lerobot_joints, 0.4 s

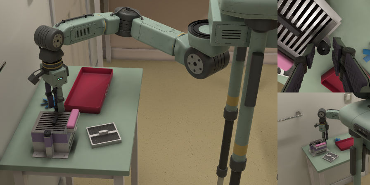R joints 43 92 -79 104 95 -101 -162, 713 72 839, 0 0 -100, 69 -73 0, 32. Torso joints 578. Base. Camera 328 1284 1690, 8 -84 -54, -100 -9 0
{"j1.pos": 43.2, "j2.pos": 91.8, "j3.pos": -78.5, "j4.pos": 103.8, "j5.pos": 94.6, "j6.pos": -100.7, "j7.pos": -162.2, "grip.pos": 27, "t1.pos": 578.4, "forward.pos": 0.0, "left.pos": 0.0, "turn_left.pos": 0.0}

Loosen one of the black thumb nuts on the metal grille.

{"j1.pos": 43.4, "j2.pos": 92.9, "j3.pos": -79.7, "j4.pos": 103.9, "j5.pos": 95.4, "j6.pos": -99.2, "j7.pos": -107.9, "grip.pos": 27, "t1.pos": 580.8, "forward.pos": 0.0, "left.pos": 0.0, "turn_left.pos": 0.0}
